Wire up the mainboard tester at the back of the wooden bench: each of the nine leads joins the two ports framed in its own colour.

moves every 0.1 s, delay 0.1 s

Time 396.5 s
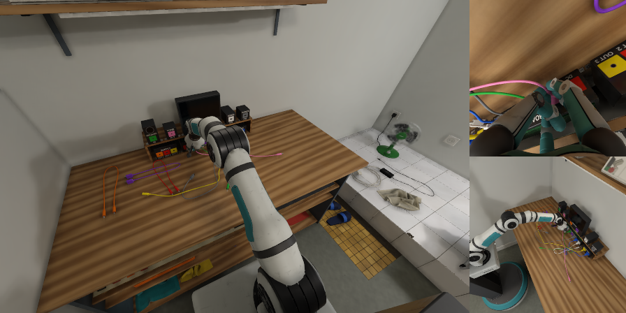C543 R449675453480589540460455580022t500528598i509496647m511510648r489510647l491496647e504580343

R499498502i486510488l515510489
R499498503i484511487l518511487
R499498504i482511485l519511486
R499498505i480511484
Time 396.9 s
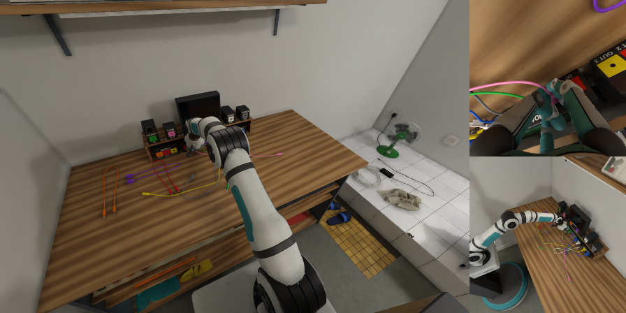C543 R442675454481589541461455580022t500528600i509497646m511510648r489510647l491497647e496581343

R498498505i480511485l519511486
R498498506
R498499505
R499499505
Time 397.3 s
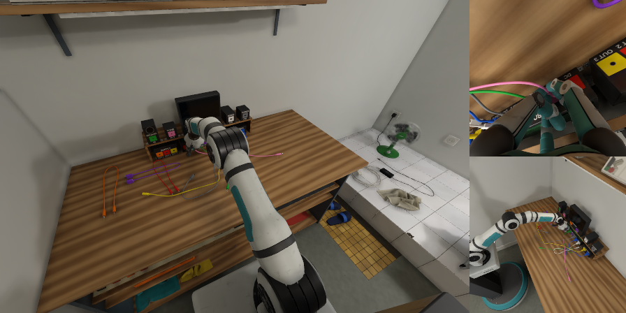C543 R442675455481589541461455580022t500528600i508498646m510510648r489510647l491497647e496582344

R498498506
hold
R498498507
R498498507
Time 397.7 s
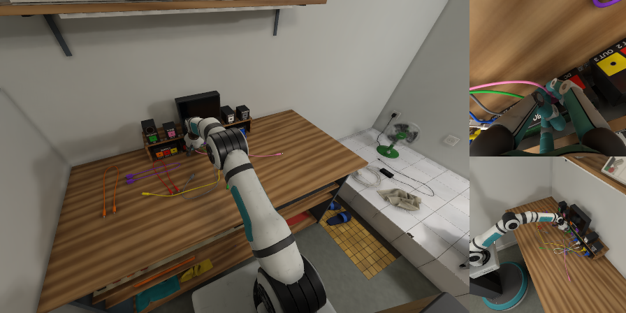C543 R442675456481590540461455580022t500528600i508497646m510510647r489510647l491497647e496583345

R498498507
hold
hold
R499498504
R500498502
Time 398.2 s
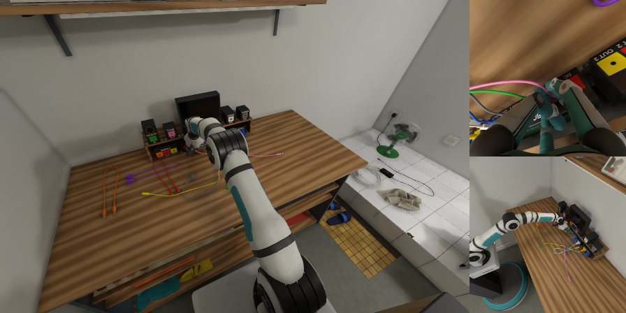C543 R441675456481590540461456581021t500528600i508496646m510509647r489509646l491496647e495584345

R501499501
R501499499
R502499498
R503499497
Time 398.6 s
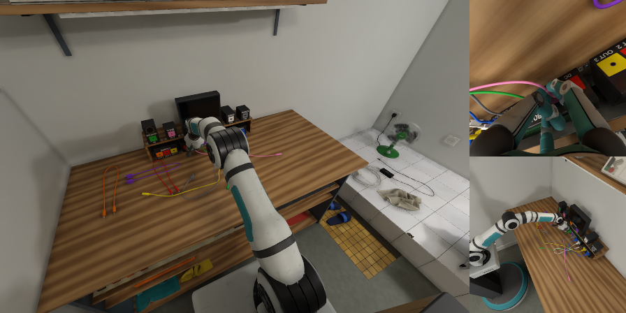C543 R448675454480589541460455580023t500528600i508499646m510511648r489511647l491498647e504581344

hold
hold
hold
R501498499
hold
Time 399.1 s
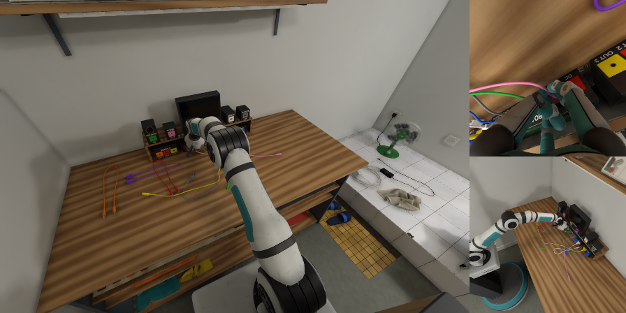C543 R441673454480589541460454580025t500528600i509501646m511513649r489513648l491500646e496578344

R502497499
hold
hold
Ri511497501m503504501r497504501l489496501
Ri511496501m505507500r495507500
